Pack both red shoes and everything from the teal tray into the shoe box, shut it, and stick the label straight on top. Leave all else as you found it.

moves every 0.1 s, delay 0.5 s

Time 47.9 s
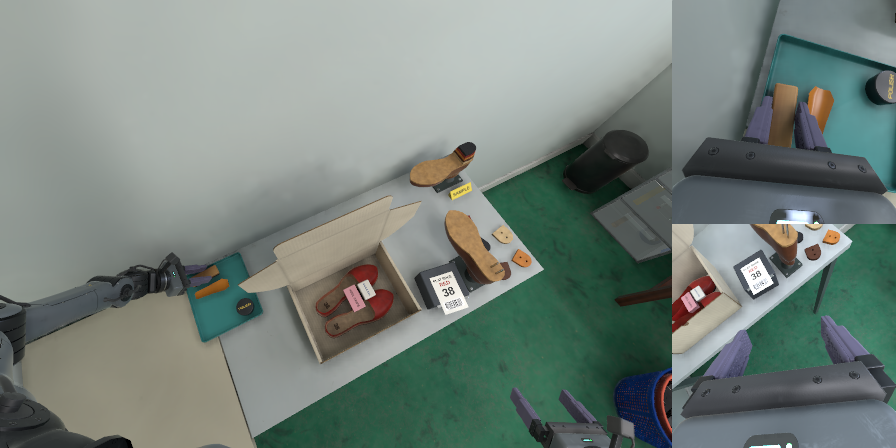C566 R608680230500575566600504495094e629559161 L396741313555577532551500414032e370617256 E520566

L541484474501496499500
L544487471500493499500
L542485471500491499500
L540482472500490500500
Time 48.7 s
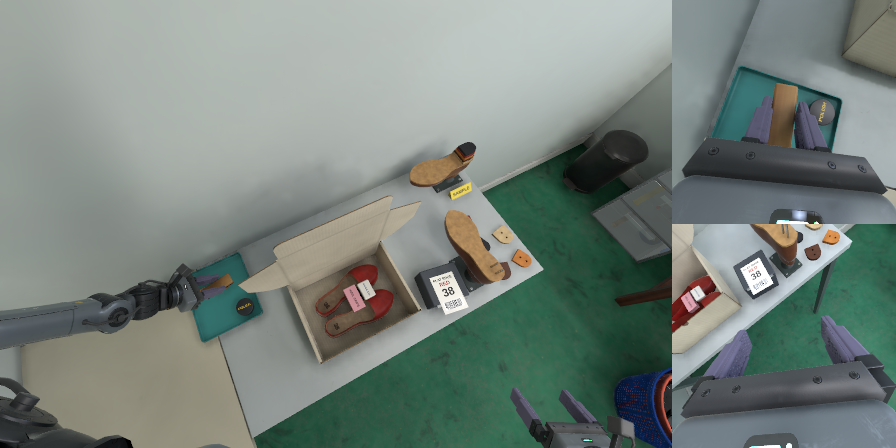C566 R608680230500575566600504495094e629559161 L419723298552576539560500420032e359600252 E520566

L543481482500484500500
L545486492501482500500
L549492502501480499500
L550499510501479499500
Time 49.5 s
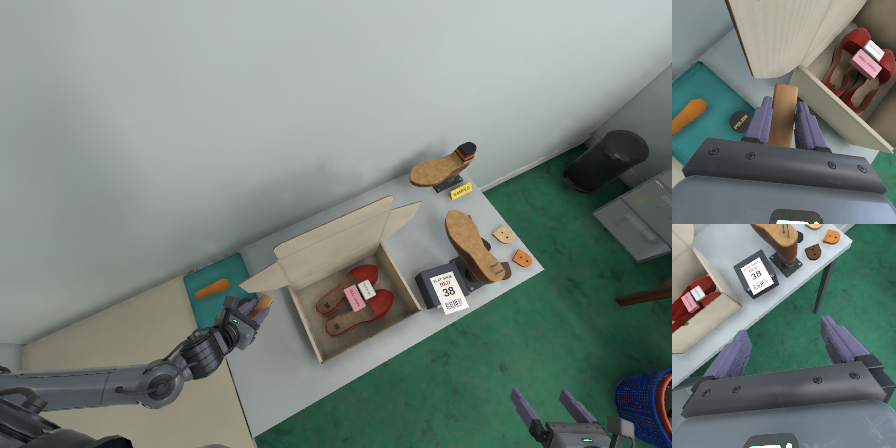C566 R607680230500575566600504495094e629559161 L457707282529576558590500456032e368621234 E520566

L550508506500479501500
L550510505500479500500
L546512505500480500500e588500497
L533512503499486500500
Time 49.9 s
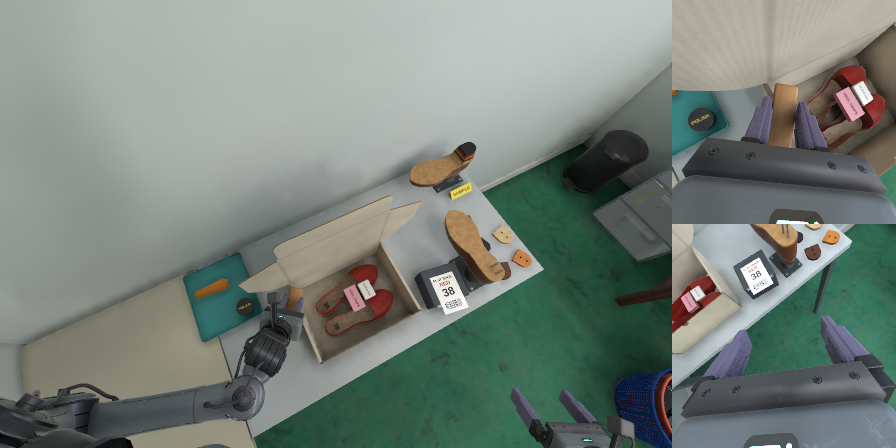C566 R608680230500575566600504495094e629559161 L476709286511576564599500484032e391640224 E520566

L518511500499493500500
L505507500500497500500e512498506
hold
hold
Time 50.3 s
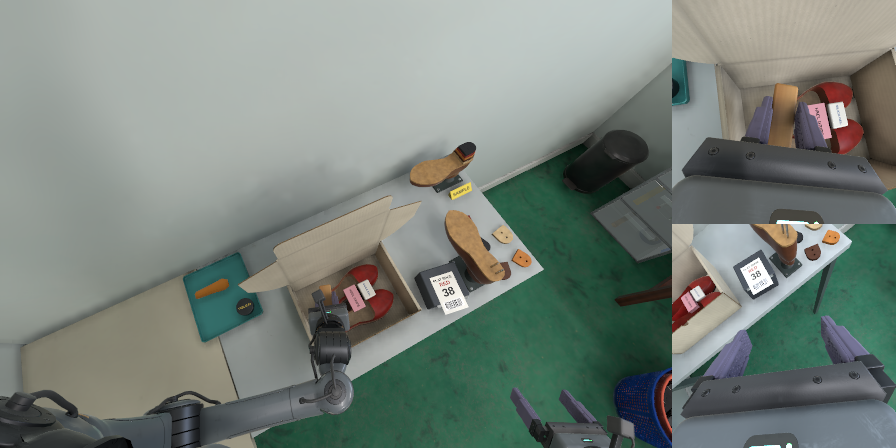C566 R608680230500575566600504495094e629559161 L498713288489576564599500516032e432651220 E520566

hold
L500508500
L500516500
L500521500
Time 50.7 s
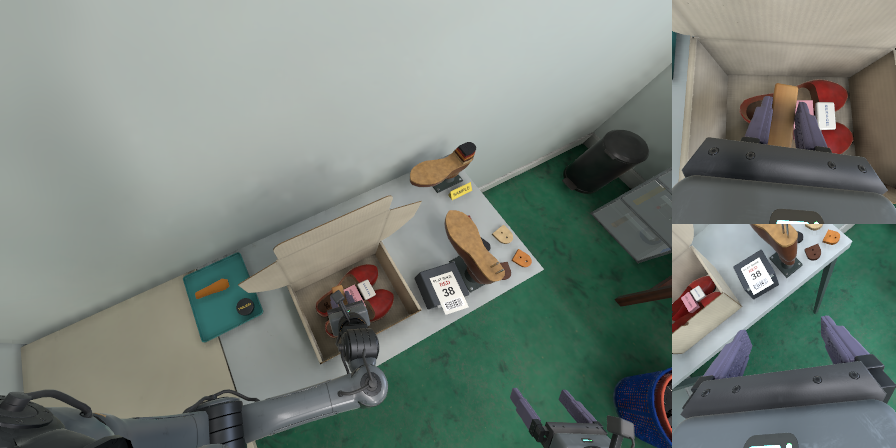C566 R607680230500575566600504495094e629560161 L505717289482577562596500527032e450650221 E520566

L500523500e502500506
L500520500e501500509
L500515500e501500507
L500510500e501500504
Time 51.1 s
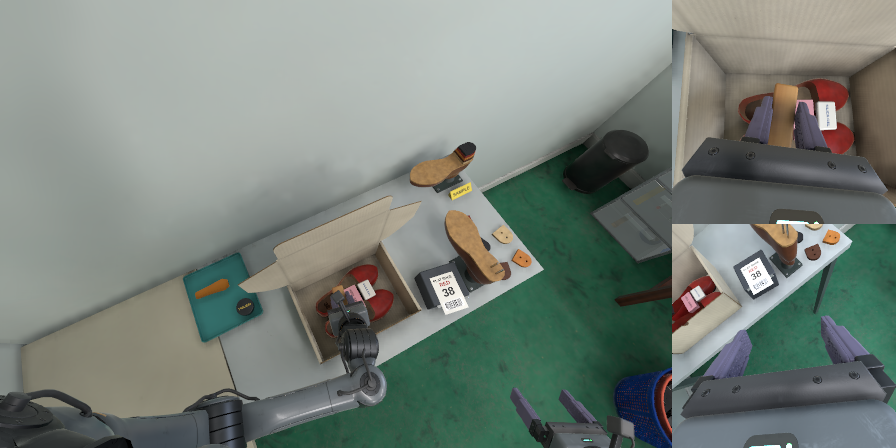C566 R608680230500575566600504495094e629560161 L505720289483577562596500527032e450650221 E520566

L500506500500500500508
L500502500
hold
hold
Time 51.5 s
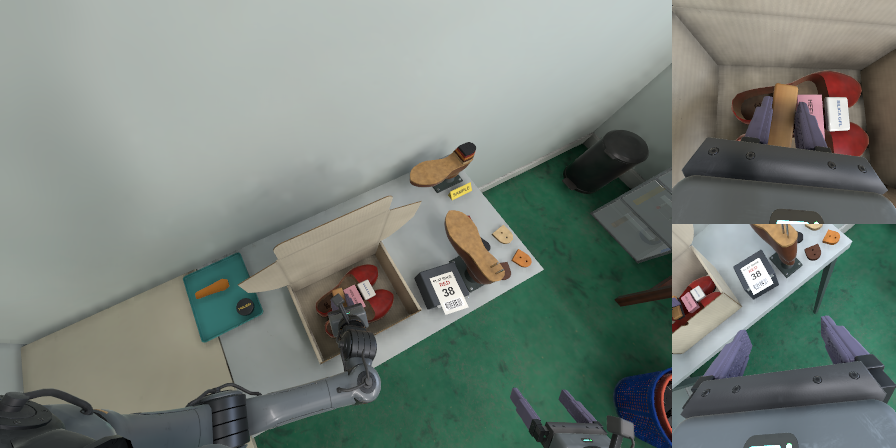C566 R607680230500575566600504495094e629560161 L505729289483577562596500527032e451650224 E520566

hold
hold
hold
hold
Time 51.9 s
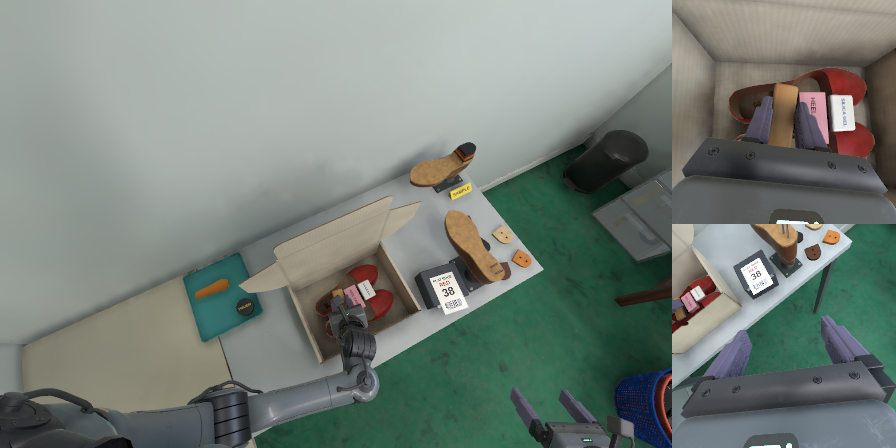C566 R608680230500575566600504495094e629560161 L505731289483577562596500527032e452650224 E520566

L500492500
L498482500500501500500
L488472499500506500500
L475467496500512500503
L461473494500517500500
L454482493499521500504
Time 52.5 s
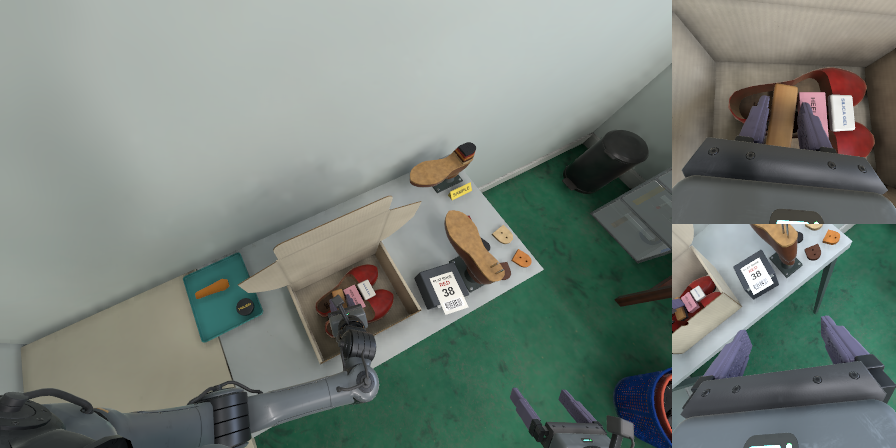C566 R608680230500575566600504495094e629560161 L505729289483577562596500527040e451650224 E520566

L451487491499523500500
L450490489499523500505
L450494486498522500500
L450497484497521501507
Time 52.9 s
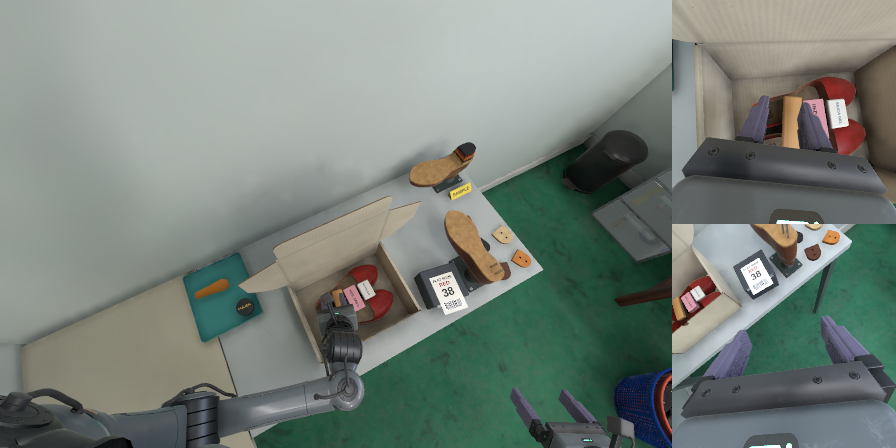C566 R608680230500575566600504495094e629560161 L495717287493577564599500511040e429652223 E520566

L450501484496521501500
L450504485495521501500
L449509489494520503500
L449513495493519504500
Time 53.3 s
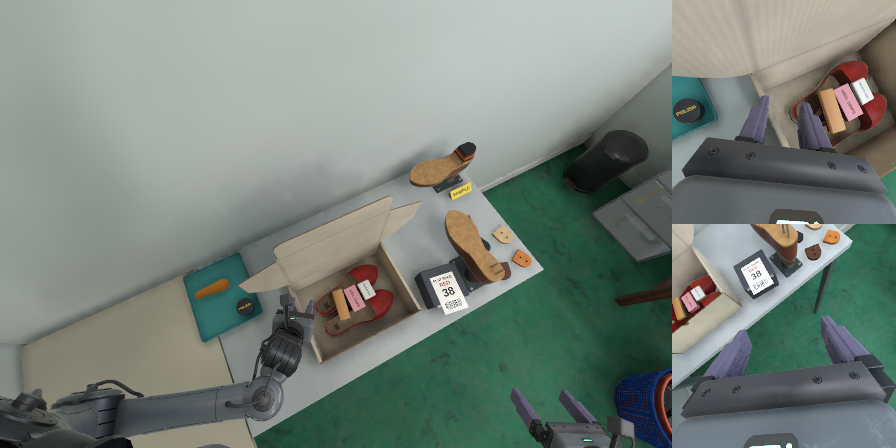C566 R607680230500575566600504495094e629560161 L473712282515579560597500476045e389640227 E520566

L450516505491519506500
L451519515491519508504
L454519524491517509500
L456519528490516509505
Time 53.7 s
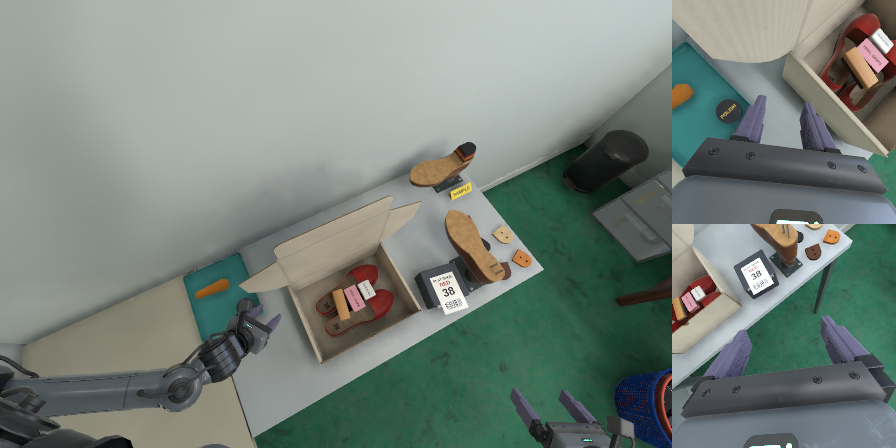C566 R607680230500575566600504495094e630560161 L450714276529583547585501447047e364615239 E520566

L457517532491515511500
L459514534491514512500
L460511535491514514500
L462508534491513515500
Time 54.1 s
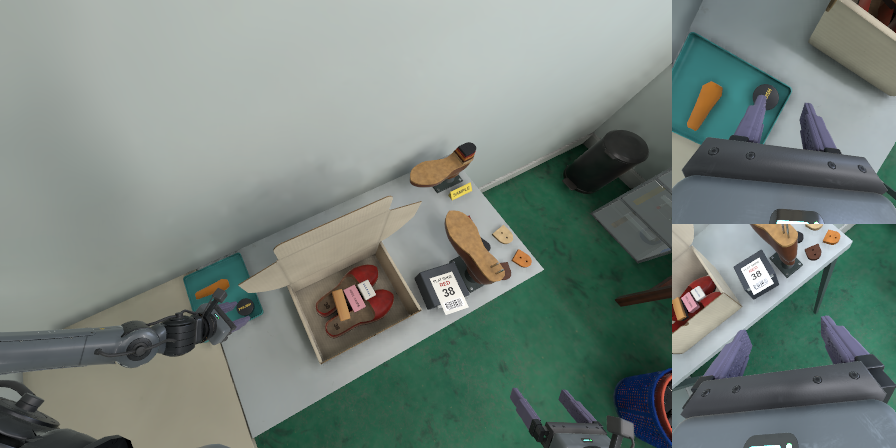C566 R607680230500575566600504495094e629560161 L429721282530591528567501426047e358600252 E520566

L474510523494509511500
L489513511497504505500
L497510501
L499504500500501501500
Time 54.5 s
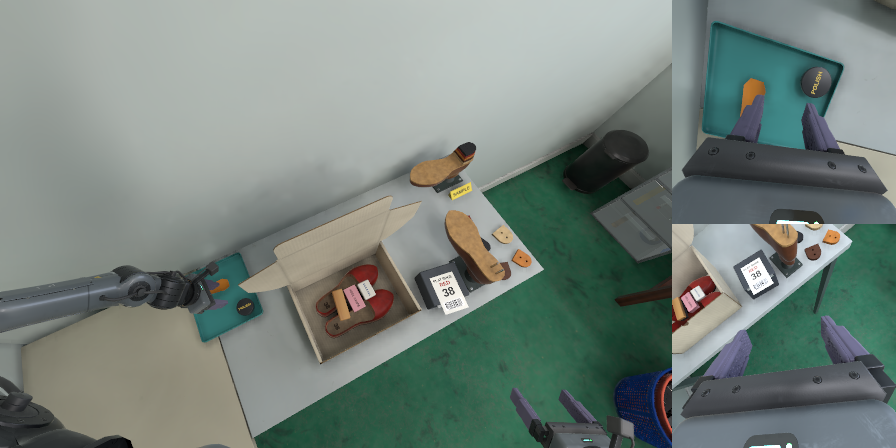C566 R607680230500575566600504495094e629560161 L412727295519598511551500414052e360600257 E520566

hold
hold
L501505499
L502512499
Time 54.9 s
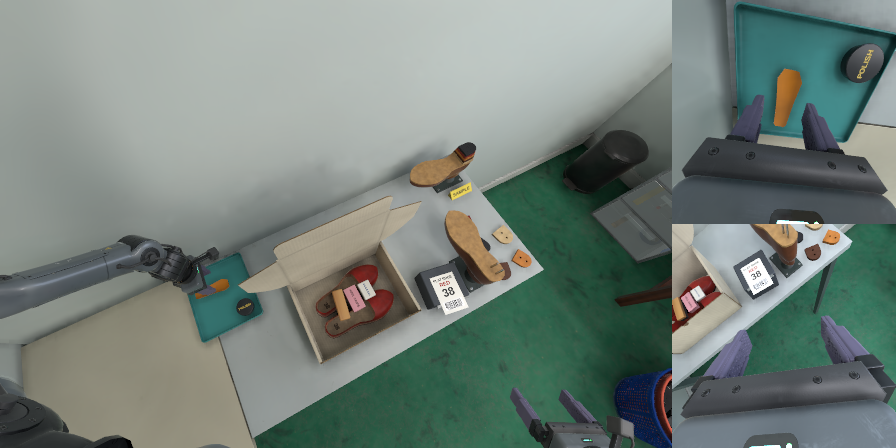C566 R608680230500575566600504495094e629560161 L403732304507600502541499409052e366606263 E520566

L503519499
L503522500
L501521500
L500518499500500500497
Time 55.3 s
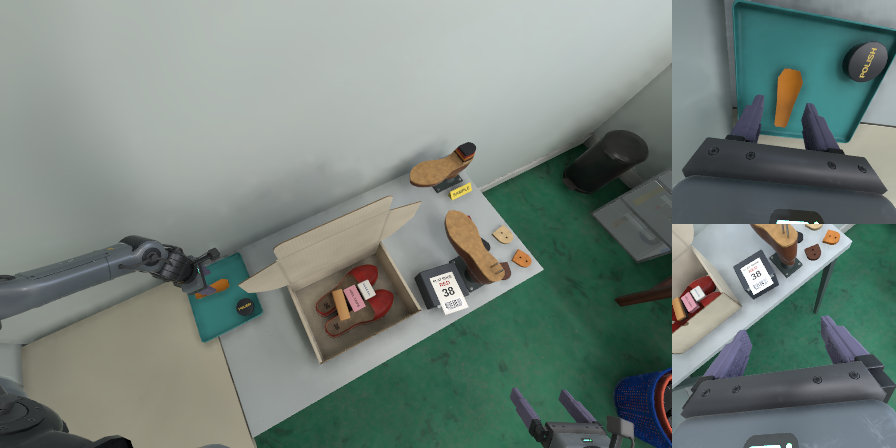C566 R607680230500575566600504495094e629560160 L403733304506600503540500408052e367607263 E520566

L500512499
L500507500
L500503501
hold
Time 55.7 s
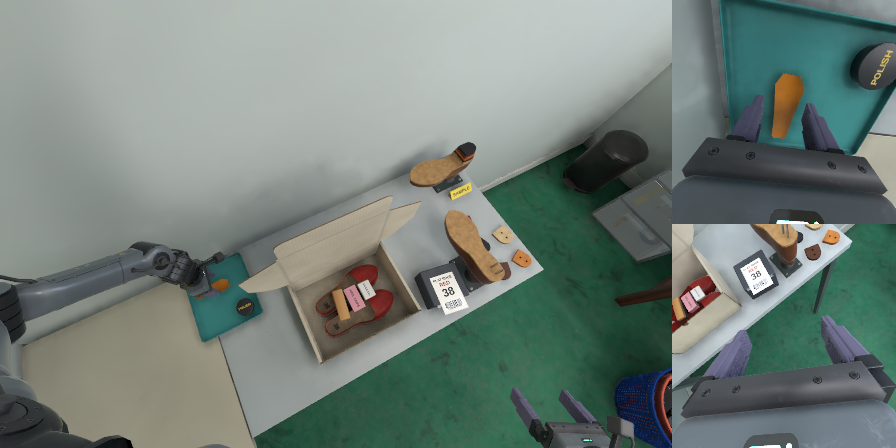C566 R608680230500575566600504495094e629560161 L404742304506600503540500408052e372614263 E520566

L500500500500500500497
hold
L500500500500500500497
hold
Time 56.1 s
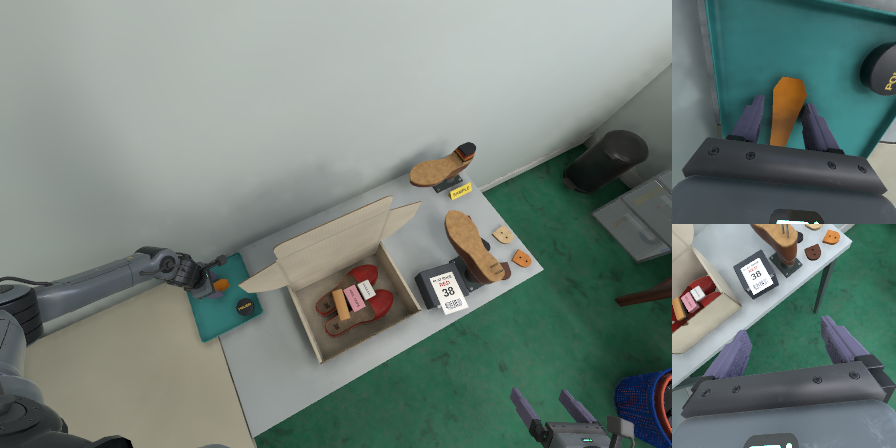C566 R607680230500575566600504495094e629560161 L404746303506600503540500408049e374617263 E520566

L500500500500500500497
hold
L500500500500500500497
hold
